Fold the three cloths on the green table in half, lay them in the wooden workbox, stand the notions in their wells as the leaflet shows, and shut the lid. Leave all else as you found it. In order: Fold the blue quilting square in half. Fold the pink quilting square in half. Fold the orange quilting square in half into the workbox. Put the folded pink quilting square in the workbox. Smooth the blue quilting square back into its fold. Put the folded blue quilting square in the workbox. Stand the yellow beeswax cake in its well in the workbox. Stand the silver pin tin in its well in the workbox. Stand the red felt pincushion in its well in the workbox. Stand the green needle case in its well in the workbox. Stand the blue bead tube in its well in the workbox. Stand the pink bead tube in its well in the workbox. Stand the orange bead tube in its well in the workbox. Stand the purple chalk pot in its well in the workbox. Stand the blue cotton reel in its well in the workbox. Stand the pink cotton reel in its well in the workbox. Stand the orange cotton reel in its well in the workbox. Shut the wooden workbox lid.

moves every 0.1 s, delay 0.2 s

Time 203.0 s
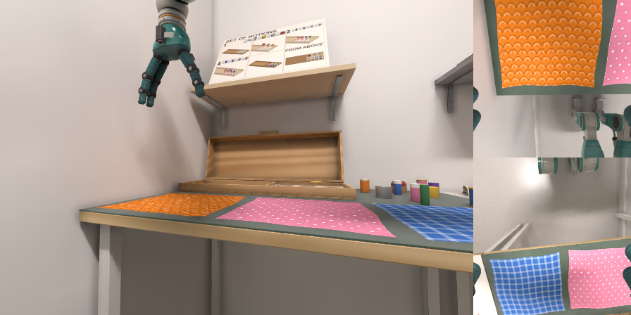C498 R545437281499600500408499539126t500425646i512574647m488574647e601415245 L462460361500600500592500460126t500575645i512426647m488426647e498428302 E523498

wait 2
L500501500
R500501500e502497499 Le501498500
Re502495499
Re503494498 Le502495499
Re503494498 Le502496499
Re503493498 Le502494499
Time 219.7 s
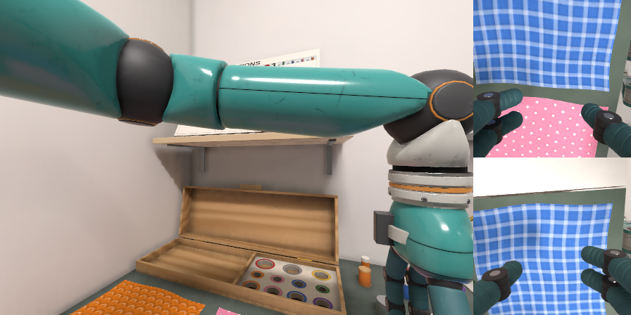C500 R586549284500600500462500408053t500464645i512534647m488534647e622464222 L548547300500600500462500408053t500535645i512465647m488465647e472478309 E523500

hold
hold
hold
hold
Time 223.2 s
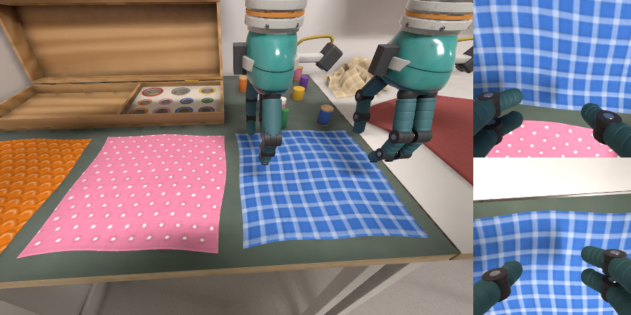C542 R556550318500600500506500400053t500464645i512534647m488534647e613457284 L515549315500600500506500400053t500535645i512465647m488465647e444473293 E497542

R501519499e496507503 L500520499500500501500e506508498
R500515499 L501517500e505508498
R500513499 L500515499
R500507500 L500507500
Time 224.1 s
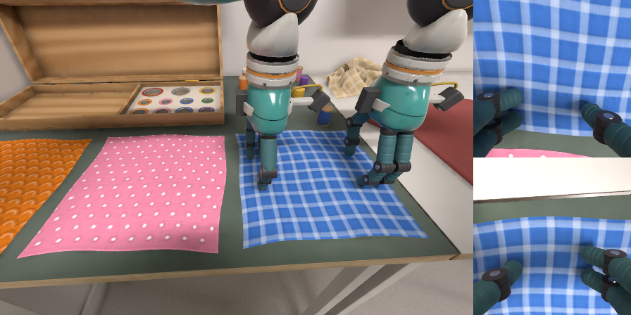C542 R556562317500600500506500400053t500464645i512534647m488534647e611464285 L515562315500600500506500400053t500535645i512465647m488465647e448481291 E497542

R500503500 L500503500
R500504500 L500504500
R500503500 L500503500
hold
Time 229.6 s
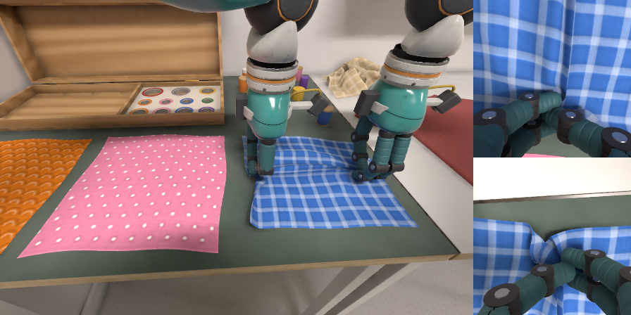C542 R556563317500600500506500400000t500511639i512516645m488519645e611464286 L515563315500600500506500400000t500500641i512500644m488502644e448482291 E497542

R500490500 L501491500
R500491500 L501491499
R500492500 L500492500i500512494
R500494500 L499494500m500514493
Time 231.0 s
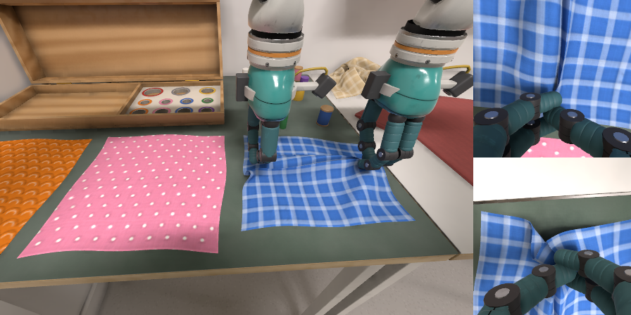C542 R556557317500600500506500400000t500512639i512510642m488518645e613461285 L515556315500600500506500400000t500501641i512500644m488500645e447478292 E497542

Lt500520501i500479500
Li500490499m500487499
Lt500503500i500495499m500496499
hold
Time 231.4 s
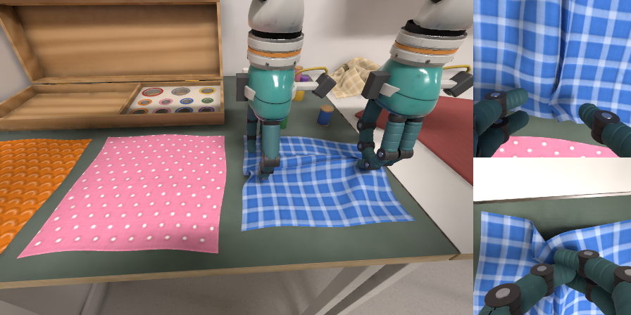C542 R556557317500600500506500400000t500511639i512510642m488518645e613461285 L515556315500600500506500400050t500535645i512468648m488468648e447478292 E497542

L500501500
L501502501
L501503501t500499500i500501499m500501499
L502504501i500501500
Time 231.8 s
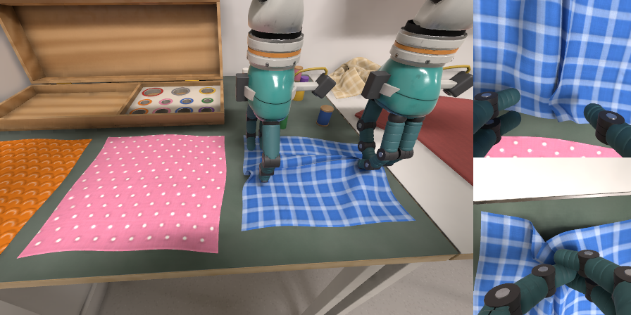C542 R556557317500600500506500400000t500512639i512510642m488518645e613461285 L515557315500600500506500400057t500538645i512463647m488464647e447478292 E497542

L502504501i500501500
L502504501
L501503501
L501503501
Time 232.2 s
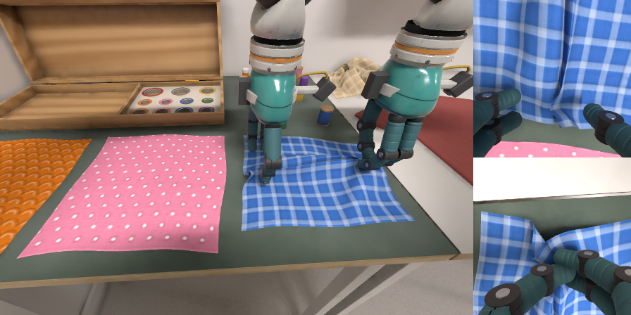C542 R556557317500600500506500400000t500511639i512510642m488518645e613461285 L516558316500600500506500400056t500537645i512464647m488465646e448479292 E497542

L501503500
L500504500
L500504500
L500505500
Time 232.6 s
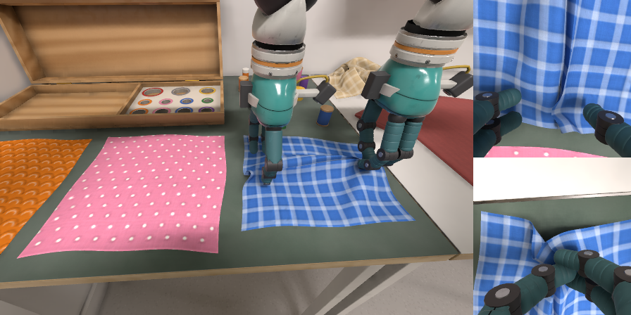C542 R556557317500600500506500400000t500512639i512510642m488518645e613461285 L517559316500600500506500400055t500537645i512464647m488465646e449480291 E497542

L500506500
L499506500
L500505500
L500504500
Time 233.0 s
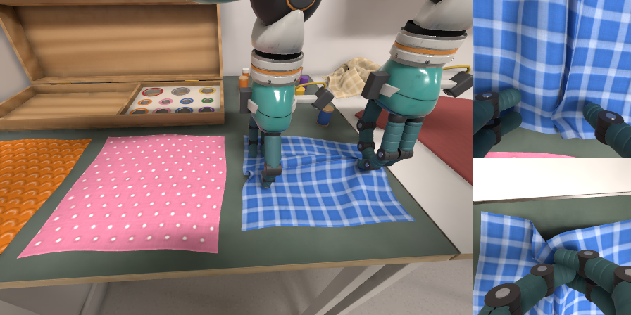C542 R556557317500600500506500400000t500511639i512510642m488518645e613461285 L516562316500600500506500400055t500537645i512464647m488465646e449481291 E497542

hold
hold
Lt500494500i500507500m500506500
Lt500488500i500512500m500512500
hold
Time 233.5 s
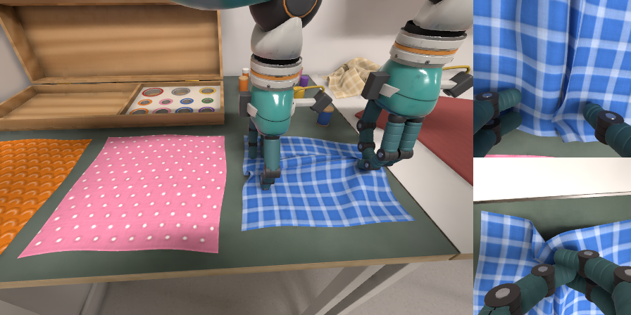C542 R556557317500600500506500400000t500512639i512510642m488518645e613461285 L516562316500600500506500400055t500537645i512465646m488465646e449482291 E497542

Li500504500m500506500
L500503499t500492498i500508498m500505499
Lt500483494i500517496m500512496
Lt500475490i500524494m500519494
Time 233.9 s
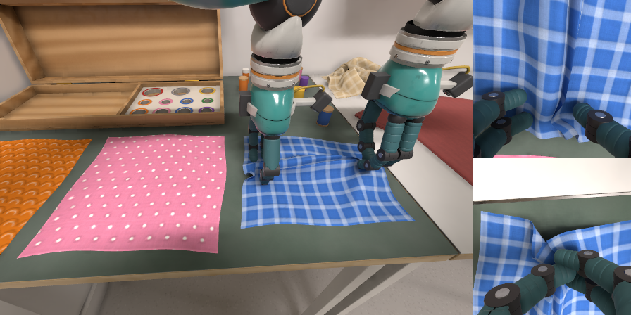C542 R556557317500600500506500400000t500511639i512510642m488518645e613461285 L516562316500600500506500400037t500527645i512469647m488475646e449482291 E497542

Li500521495m500516495
Lt500489497i500513497m500511498
Lt500499503i500504501m500504501
Lt500504504i500499502m500501502
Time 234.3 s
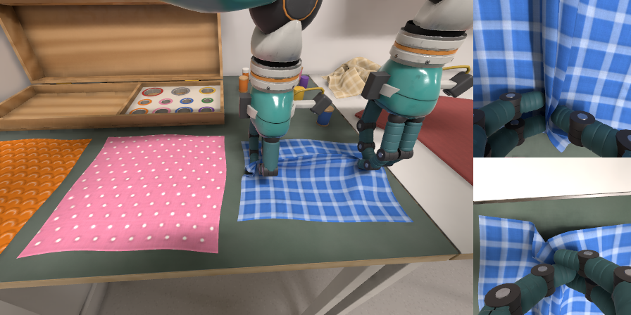C542 R556557317500600500506500400000t500511639i512510642m488518645e613461285 L516563316500600500506500400000t500505637i512489642m488491641e449482291 E497542

Lt500505504i500498502m500500501
Li500498502m500499501
Lt500504503i500497502m500498502
Lt500513503i500488503m500488503
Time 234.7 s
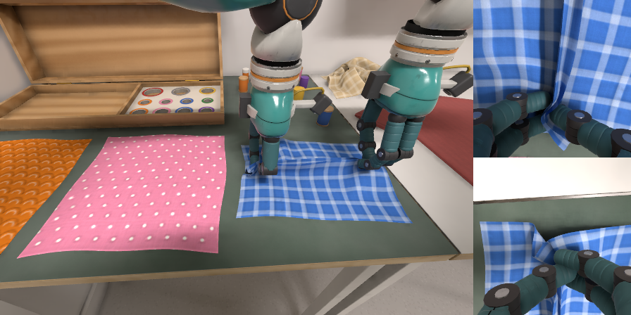C542 R556556317500600500506500400000t500512639i512510642m488517645e613461285 L516563316500600500506500400000t500507641i512490644m488492644e449482291 E497542

Lt500514503i500485503m500487502
Lt500514503i500485503m500486502
Lt500511502i500488502m500489501
Lt500509502i500490502m500491501
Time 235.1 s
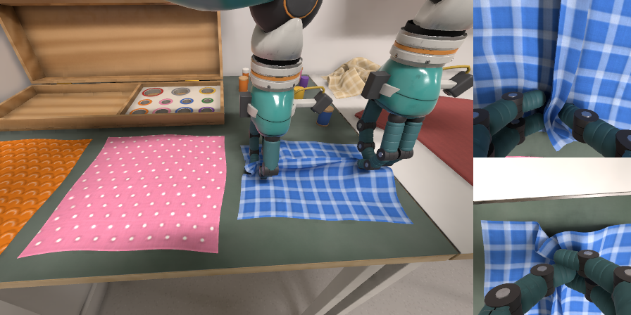C542 R556557317500600500506500400000t500511639i512510642m488517645e613461285 L517563316500600500506500400015t500516644i512484646m488485646e449482291 E497542

L500500500t500508501i500491501
Li500493501
Lm500501500
Lt500501501i500498501m500505500
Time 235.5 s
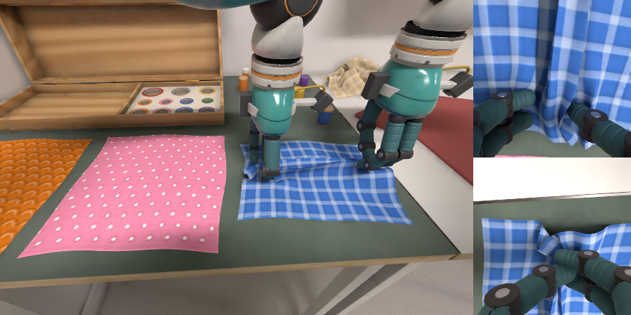C542 R556557317500600500506500400000t500512639i512510642m488517645e613461285 L517562316500600500506500400033t500525646i512476647m488474647e449482291 E497542

Lt500499501i500500501
Lt500498500i500501501
Lt500497499i500502500
Lt500497499i500503500
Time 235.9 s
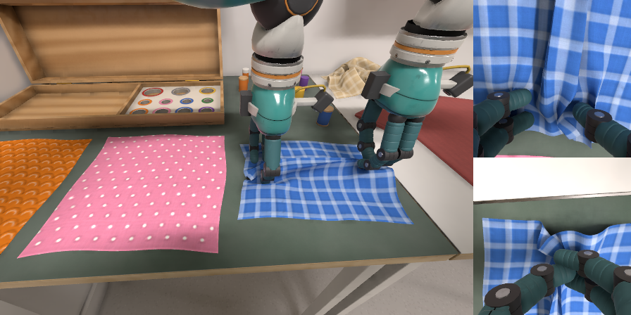C542 R556557317500600500506500400000t500511639i512510642m488517645e613461285 L517562316500600500506500400035t500527646i512473647m488477647e449482291 E497542

Lt500497500
Lt500497500i500504500
Li500504499
Li500505499
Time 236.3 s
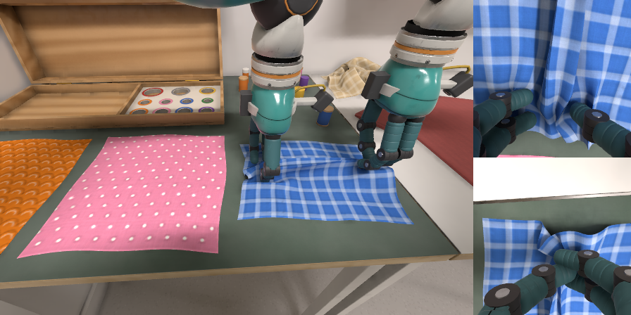C542 R556557317500600500506500400000t500512639i512510642m488517645e613461285 L517562316500600500506500400031t500524646i512475648m488478647e449482291 E497542

Li500505499
hold
L500501500i500503499
hold
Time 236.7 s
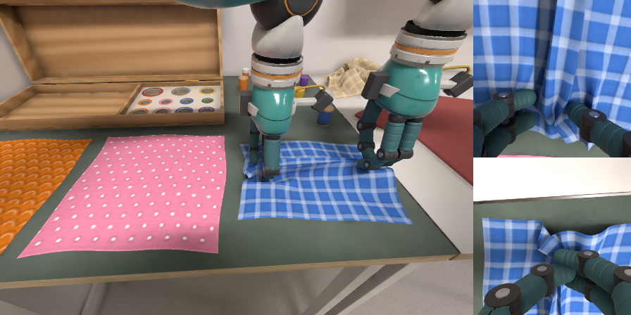C542 R556557317500600500506500400000t500511639i512510642m488517645e613461285 L517562316500600500506500400027t500522646i512478647m488478647e449482291 E497542

Li500501500
Li500499501
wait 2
Li500498500
Lm500501500
hold
